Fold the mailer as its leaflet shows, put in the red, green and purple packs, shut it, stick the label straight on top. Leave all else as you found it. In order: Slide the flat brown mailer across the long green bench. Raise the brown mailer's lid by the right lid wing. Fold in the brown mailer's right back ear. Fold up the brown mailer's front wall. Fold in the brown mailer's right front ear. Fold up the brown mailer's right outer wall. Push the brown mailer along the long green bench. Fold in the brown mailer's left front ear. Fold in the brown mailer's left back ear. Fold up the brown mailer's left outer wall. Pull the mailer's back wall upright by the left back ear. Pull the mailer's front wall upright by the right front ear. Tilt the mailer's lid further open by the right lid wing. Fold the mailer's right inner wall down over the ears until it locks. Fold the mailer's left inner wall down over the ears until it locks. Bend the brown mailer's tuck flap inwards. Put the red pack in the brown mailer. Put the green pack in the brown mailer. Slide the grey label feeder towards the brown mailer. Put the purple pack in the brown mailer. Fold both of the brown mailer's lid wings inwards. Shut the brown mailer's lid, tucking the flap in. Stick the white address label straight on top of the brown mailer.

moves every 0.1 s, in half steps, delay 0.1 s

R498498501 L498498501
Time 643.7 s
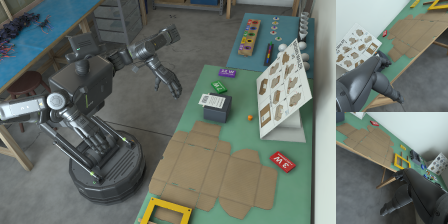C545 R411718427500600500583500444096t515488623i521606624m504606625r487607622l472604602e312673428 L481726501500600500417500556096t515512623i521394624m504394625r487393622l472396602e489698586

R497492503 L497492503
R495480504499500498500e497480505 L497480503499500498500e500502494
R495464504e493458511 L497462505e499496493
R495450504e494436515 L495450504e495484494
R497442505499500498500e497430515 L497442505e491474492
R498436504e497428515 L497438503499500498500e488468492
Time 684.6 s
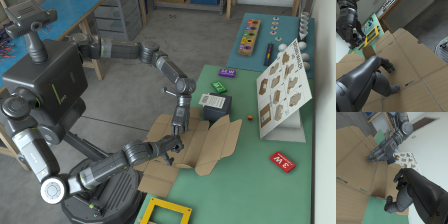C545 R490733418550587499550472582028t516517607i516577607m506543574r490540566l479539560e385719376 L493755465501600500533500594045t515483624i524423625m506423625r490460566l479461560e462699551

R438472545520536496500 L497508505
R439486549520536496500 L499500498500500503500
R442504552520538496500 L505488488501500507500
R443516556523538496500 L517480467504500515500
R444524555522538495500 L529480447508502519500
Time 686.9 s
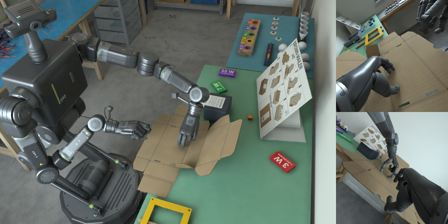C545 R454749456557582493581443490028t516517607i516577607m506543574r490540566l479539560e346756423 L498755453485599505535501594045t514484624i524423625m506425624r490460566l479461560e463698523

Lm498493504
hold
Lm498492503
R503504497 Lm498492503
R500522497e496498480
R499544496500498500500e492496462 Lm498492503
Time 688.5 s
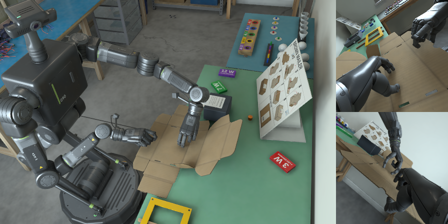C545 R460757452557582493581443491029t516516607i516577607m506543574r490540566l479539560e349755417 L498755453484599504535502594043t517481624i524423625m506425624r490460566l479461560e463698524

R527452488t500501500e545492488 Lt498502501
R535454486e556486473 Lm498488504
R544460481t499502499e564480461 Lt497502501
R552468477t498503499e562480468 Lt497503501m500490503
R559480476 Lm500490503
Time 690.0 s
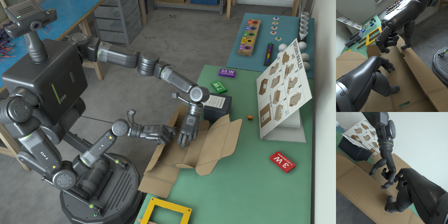C545 R483745444557582494582443491027t516518606i516577607m506543574r490540566l479539560e373748410 L499755453484599504534502594047t514484625i524423625m506422625r490460566l479461560e463698524

R465488511t499500500e483506496
R459494514 Lm500493503
R456498516t500499500
R458506515t501498500
R459512516 Lm499494503
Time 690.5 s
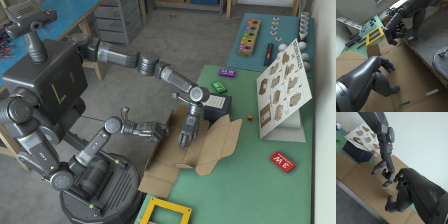C545 R475743447557582494581443491027t515518606i516577607m506543574r490540566l479539560e369750410 L499755453484599504534502594047t515484625i524423625m507422625r490460566l479461560e463698524

R463516513
R472514510t500499500
R484508506 Lt500499499m499495503
Lt500498499
hold
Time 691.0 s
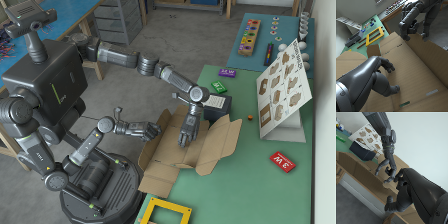C545 R467745450557582494581443491028t516517607i516577607m506543574r490540566l479539560e361752412 L499755453484599504535502594047t515484624i524423625m506422625r490460566l479461560e463698524

Lt500500501
Lt500501501
R500502494498496504500
R497502484498488510500
R491504471497480518500
R489506462498474525500 Lm500495503
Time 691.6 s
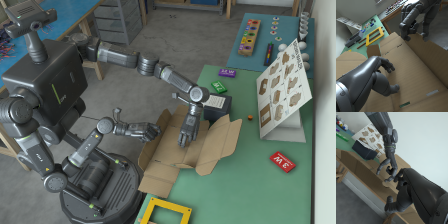C545 R466746448554584495584446495029t516517607i516577607m506543574r490540566l479539560e362752409 L498755453484599504535502594044t515482624i524423625m506423625r490460566l479461560e463698524

R486506459498470528500 Lt501502500
R487506456497470531500
R485506458497468531500e517440409
R485506458497468531500e517438418 Lm499494503
R484508453498470528500e506438424
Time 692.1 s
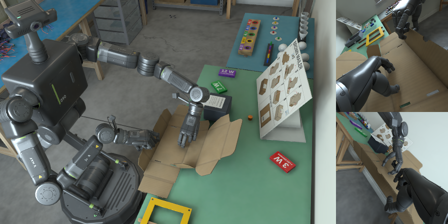C545 R461748439533594503593466518029t516517607i516577607m506543574r490540566l479539560e365742390 L498755452484599504535502594045t515483624i524423625m507423625r490460566l479461560e463698524

R482510445498474525500 Lt500502500
R484510438498476520500
R491508434499478514500
R509500445498474510500
R531492466496468508500
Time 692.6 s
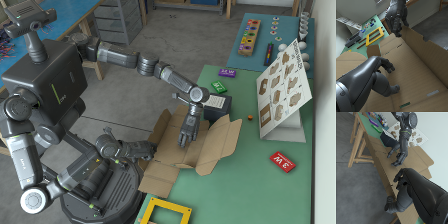C545 R457750425516598506591482538029t516517607i516577607m506543574r490540566l479539560e364728374 L498755452484599504535502594045t515483624i524423625m506424625r490460566l479461560e463698524

R549482490496462508500
R557480512496460508500
R554480530495458507500t500501500
R549484548495456507500
R536490558492458506500 Lm499493502
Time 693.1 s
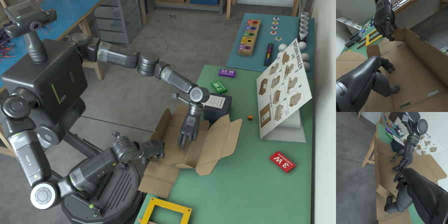C545 R468747426508599507576489564029t516516607i516577607m506543574r490540566l479539560e377721373 L498755452484599504535502594045t515484624i524423625m506424625r490460566l479461560e463698524

R526498567492460506500t499501499
R513502565494464505500
R504506560495470504500 Lt500501500m499493503
R496506542497480503500
hold
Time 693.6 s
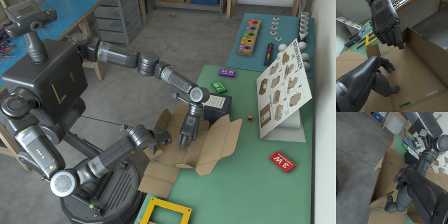C545 R472747440502600504554496584028t515517606i516577607m506543574r490540566l479539560e393718382 L498755452484599504535502594045t515483624i524423625m506423625r490460566l479461560e463698523

R500500497500502500500
R505496475502512499500 Lt500501501
R504494458503520497500t501500500 Lm499493504
R500492445505528496500
R493494446505530496500
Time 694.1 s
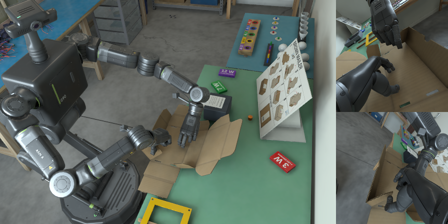C545 R472746436503600504559495581028t516517606i516577607m506543574r490540566l479539560e392718381 L498755452484599504535502594045t515483625i524423625m506423625r490460566l479461560e463698523

R489498449505530496500 Lt500502500
R486490462505524496500
R487478472503518497500
R489458478503512497500
R490446479505504496500
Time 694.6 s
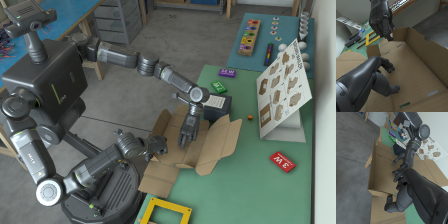C545 R469743426508599507573490567028t516517606i516577607m506543574r490540566l479539560e383719375 L498755452484599504535502594045t515483625i524423625m506423625r490460566l479461560e463698524

R488444473511496491500
R485456463517488486500
R480468452521482482500
R476476444526478478500
R474480441527478477500
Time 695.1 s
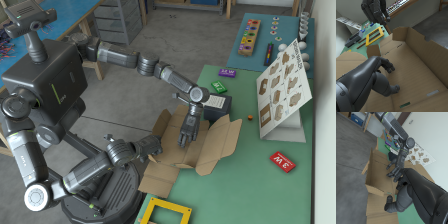C545 R466733419517597519567475570028t516517606i516577607m506543574r490540566l479539560e375717369 L498755452484599504535502594045t515483625i524423625m506423625r490460566l479461560e463698524

R475484440527478477500
R478484446526478478500
R481486453523480481500
R486490468517486486500 Lm499492503
R494494484
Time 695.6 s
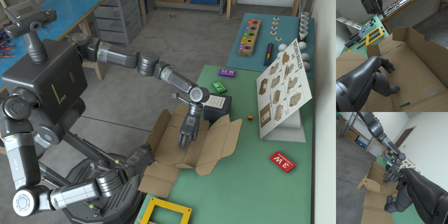C545 R460728406528586542548449572028t516517606i516577607m506543574r490540566l479539560e365720367 L498755452484599504535502594045t515483625i524423625m506423625r490460566l479461560e463698524

hold
hold
hold
Lm499491503
R501500504
hold
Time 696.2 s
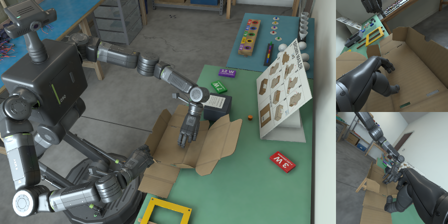C545 R460728405529585544546447571028t516517606i516577607m506543574r490540566l479539560e364721368 L498755452484599504535502594045t515483624i524423625m506423625r490460566l479461560e463698524

R501502504
hold
hold
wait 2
Rt500498503i500502505m500500503
Rt501492512i501511514m499503520
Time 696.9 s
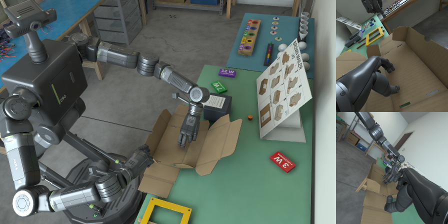C545 R460728406529585544546447571028t516517606i516577607m506543574r490540566l479539560e364721368 L498755452484599504535502594045t515483624i524423625m506423625r490460566l479461560e463698524

Rt501482517i503521517m499524542
Rt499475513i506523511m500547544
Rt499479505i506516503m501558529
Rt499489500i505507499m501538509
Rt499496499m501521501
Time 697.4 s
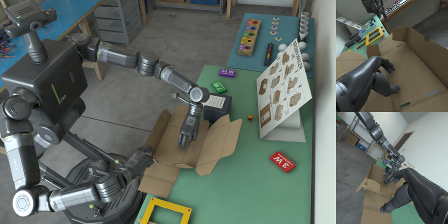C545 R460728406529585544546447571094t516490624i522605624m506594626r490540566l479539560e364721368 L498755452484599504535502594045t515483624i524423625m506423625r490460566l479461560e463698524

hold
Rt499503501i500498501m500497500
R500502497t499509501i500493500m500488500 Lt501501499
R498506491t500512501i500489500
R494512484t500512500i500490499m500488500
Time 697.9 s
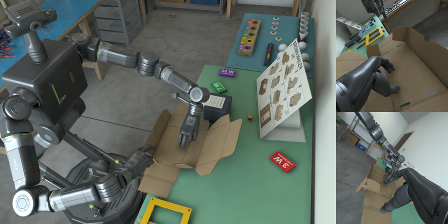C545 R459728405529585544546447571088t515494625i524598626m506597625r490540566l479539560e364721368 L498755452484599504535502594045t515483624i524423625m506423625r490460566l479461560e463698524

R492516481t500510500i500490500m500488500 Lt500500501
R490518479t500512500i500488500m500488500 Lm499491504
R492518478500500503500t500513500i500487500m500489500 Lt499499501
R491518477t500504500i500499500m500499500
R491518477t501517498i499493499m500492498r500500498l500500498
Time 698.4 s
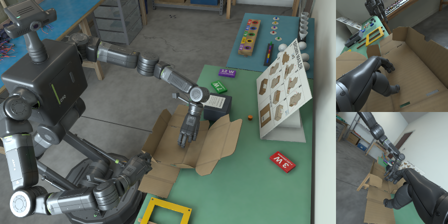C545 R457732400529585544546447571052t515513625i524580625m506580625r490540566l479539560e361721368 L498755452484599504535502594046t516483625i524423625m506423625r490460566l479461560e463698524

R491518477t500501500i500497500m500497500r500500499l501500500
R492518478i500499500m500499500
R492520478t499496501i501500501m500501501r500500501l500500501
R493522480i500499500
R493532482t500501500i500498500 Lt499499499
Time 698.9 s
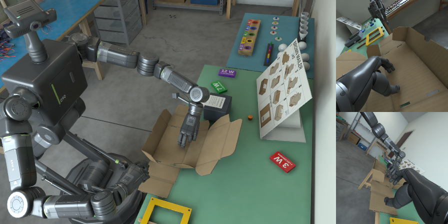C545 R455737395528585544546447571047t515516625i524578626m506578625r490540566l479539560e359722367 L498755452484599504535502594046t516483625i524423625m506423625r490460566l479461560e463698524

R494546487
R496564493e494514508 Lt498499499
R500574497 Lt499500500m499492503
R504572505 Lt500501500
R506562513 Lt501501501m499492504
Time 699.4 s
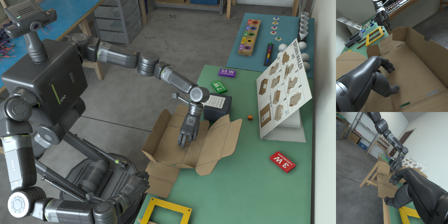C545 R453750392528585545546447571045t515517625i524577625m506577625r490540566l478539560e358725369 L498755452484599503535502594045t514483624i524423625m506423625r490460566l479461560e463698524

R511538525
R514518532
R515486537
R516462534498500501500 Lm499491503
R515438530497500503500 Lt502501500
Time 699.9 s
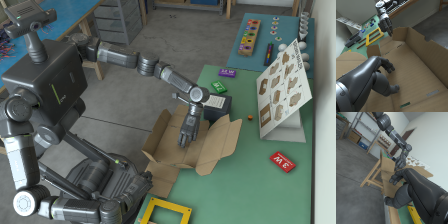C545 R456755398528585544546447571047t515515625i524577625m506577625r490540566l478539560e359728372 L498755452484599504535502594044t514483625i524423625m506423625r490460566l479461560e463698524

R516428528494500505500t501503500
R520424536491500505500t501505500
R522428542488500508500t501506500
R524432550488500508500t501507500 Lt501501500m499490503
R528436555486500509500t500507500e545466491
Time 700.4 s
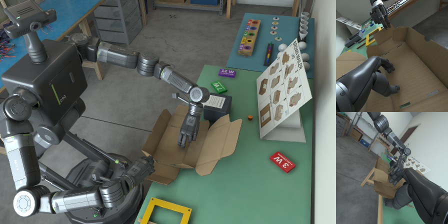C545 R459739405524589538549455575049t515513625i524577625m506577625r490540566l478539560e363724369 L498755452484599504535502594045t515483624i524423625m506423625r490460566l479461560e463698524

R529446562490500506500t500507499e550472497
R530452566492500506500t500507499
R531462571495500504500
R531470574
R532480578 Lm500491504
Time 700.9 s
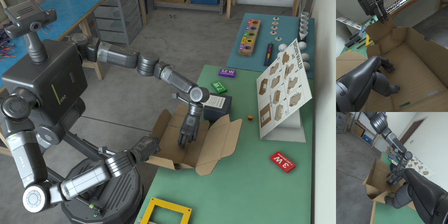C545 R464728417520593532551462578043t516519624i524577625m506577625r490540566l478539560e374718369 L498755452484599504535502594045t515483624i524423625m506423625r490460566l479461560e463698524

R531488576t498502500 Lt500502500
R531496574t498500501
R527502563500500500500t497499501
R519504541t497498501
R508504512t497497500
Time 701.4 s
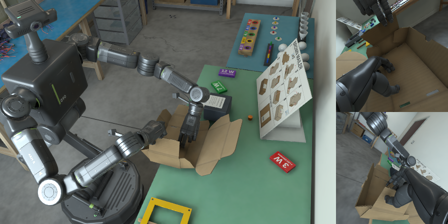C545 R471726436520593531551463578042t516520624i524577625m506577625r490540566l478539560e385718375 L499755452484599503535502594046t516484624i524423625m507423625r490460566l479461560e463698524

R493502477t497497500
R481500450
R476502431t497497500 Lm499491503
R474504425t499497500 Lt499500500
R474512425502500499500
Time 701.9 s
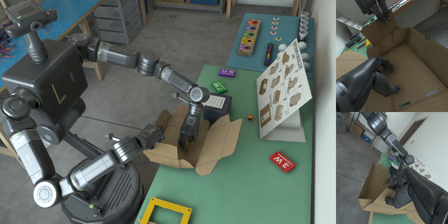C545 R468726427520593531551463578044t513518624i524577625m506577625r490540566l478539560e381718373 L499755452484599503535502594046t516484624i524423625m507423625r490460566l479461560e463698524

R473516428504500499500t500498500
R476510434506500498500 Lm499492503
R478498440506500498500t501501500 Lt499500501m499492504
R484478456
R490462469
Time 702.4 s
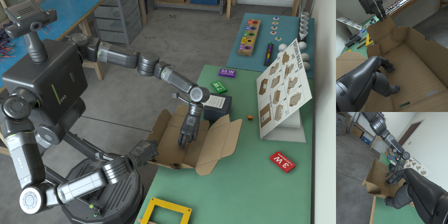C545 R462727412522591535550459576046t514515624i524577625m506577625r490540566l478539560e371718368 L499755452484599504535502594046t515484625i524423625m506423625r490460566l479461560e463698524

R496466485t501501500
hold
Lm499492503
Lt499500499
hold
R501502489500496500500
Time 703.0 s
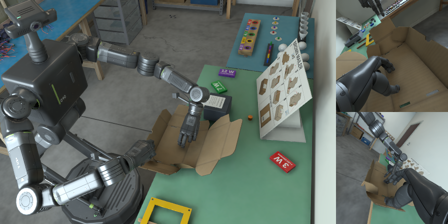C545 R461722409522591535550459576046t515516624i524577625m506577625r490540566l478539560e370716366 L498755452484599504535502594046t515484625i524423625m506423626r490460566l479461560e463698524

R500510463502488499500
R497520434502480499500e509488495
R492530410502476499500e513484497
R488538403500478497500e512484495
R483548412502486499500 Lt500499500
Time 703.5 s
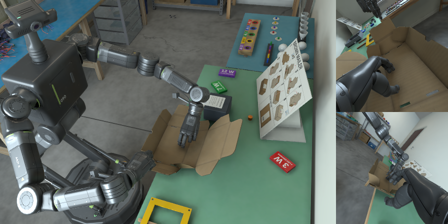C545 R460726396518591538540458582045t515516624i524577625m506577625r490540566l478539560e372714366 L498755452484599503535502594046t515484624i524423625m506423625r490460566l479461560e463698524

R485560436500492500500
R491566468
R503566500
R513554531
R521538553
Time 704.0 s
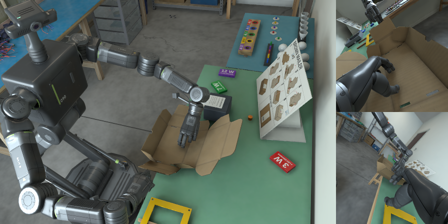C545 R458741386517590540535457583045t515516624i524577625m506577625r490540566l478539560e372715367 L498755452484599503535502594045t515483624i524423625m506423625r490460566l479461560e463698524

R528522570
R530512579
R531508583 Lt501500501
R530506579
R531504576500498500500e525508521
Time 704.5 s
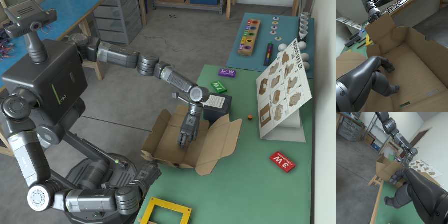C545 R464745402517590539535457583045t515516624i524577625m506577625r490540566l478539560e375721372 L498755452484599504535502594045t515483625i524423625m506423625r490460566l479461560e463698524

R530500569500496500500
R526498562500494500500 Lt501500500m498492503
R522498554
R519502547496498501500
R516502541494498502500
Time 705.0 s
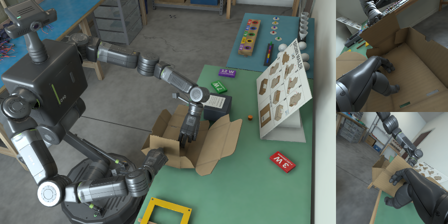C545 R470746417515591540533458584044t515516624i524577625m506575625r490540566l478539560e382722377 L498755452484599504535502594045t515483625i524423625m506423625r490460566l479461560e463698524

R514506535491498502500m501504500 Lt501500499m499492502
R513506531
R509506523496500501500m501506501
Ri500503500m500506501 Lm499492503
R499502498500500500500
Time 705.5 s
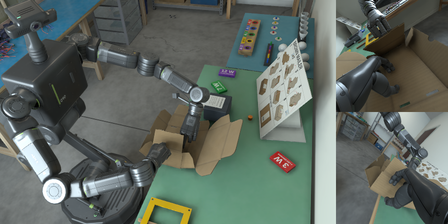C545 R472747423514592536533462586042t515517624i523573625m507574624r490540566l478539560e385722380 L498755452484599504535502594046t515483624i524423625m506423624r490460566l479461560e463698524

R494498484504500499500i501505501m500507502 Lm499492504
R487496466507500499500i501506501m500507502 Lt501500501
R484496453507500499500
R482502447506500498500i500501500
R481508450i500498500
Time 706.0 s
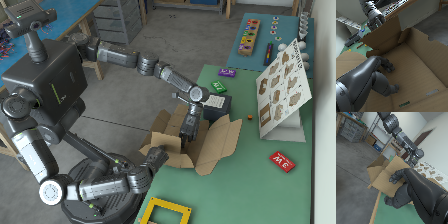C545 R470746417515591540532458585048t515517624i524579626m506581626r490540566l478539560e383723378 L498755453484599504535502594045t515483624i524423625m506422625r490460566l479461560e463698524

R482512455503500500500m500500499 Lt502501500
R485508458m500499500
R485496455500500500500m500498500
R485484455m500498500 Lm499493503
R485474458m500497499 Lm499493504
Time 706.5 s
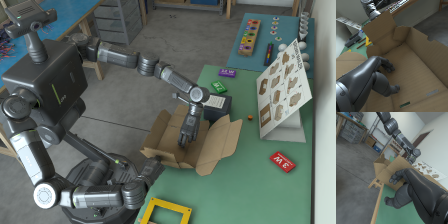C545 R466747406516590541532456584047t515517624i524577626m506579626r490540566l478539560e379722375 L498755452484599504535502594045t515483624i524423625m506423625r490460566l479461560e463698524

R488474468
R493484482
hold
Lt500500501
hold
R501496502 Lt499500500
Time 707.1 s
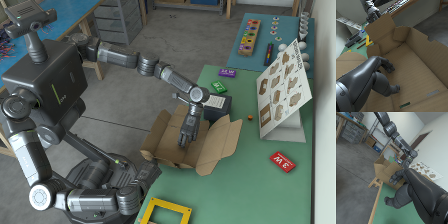C545 R463743401516590541532456584045t515517624i524577626m506577625r490540566l478539560e377720372 L498755452484599504535502594045t516483625i524423625m506423625r490460566l479461560e463698524

R499474496497502503500e496484485 Lm499492503
R494446487493506504500 L499524508
R492414478487508506500 L500522506
R491398477485510507500 L498518504t498500500
R498390488479510510500 L496514498m499492503
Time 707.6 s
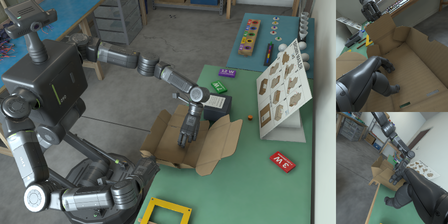C545 R462732398515592535536462585045t515517624i524577626m506577625r490540566l478539560e376716369 L498755452484599504535502594045t516483625i524423625m506424625r490460566l479461560e463698524

R508400509475508511500 L495512494t499500500m499491503e498494486
R523422533472504513500 L494512484e496494477
R533448548470502515500 L492512475t501500500m499488503
R532476544472500513500 L487512463m500487503
R525490529478500511500 L484512456m500486503
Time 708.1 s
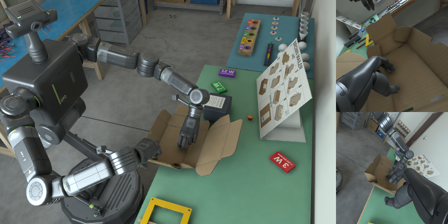C545 R466714402506599514543484589045t515517624i524577626m506577625r490540566l478539560e384703366 L498755449484599505535501594043t515483625i524423625m506427625r490460566l479461560e463697521

R512498511487500506500 L481512450m500485503
R503500503 L480512449m500484503
L480512449m500483503
L480512452
L482512457m500484503
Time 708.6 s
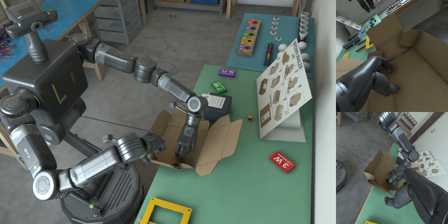C545 R468714403503600506543493590045t515517624i524577626m506577625r490540566l478539560e390699369 L495755437484599505534501594044t515483625i524423625m506425625r490460566l479461560e460696509

L485512463m500484503
L489512478
hold
Lm501485503
hold
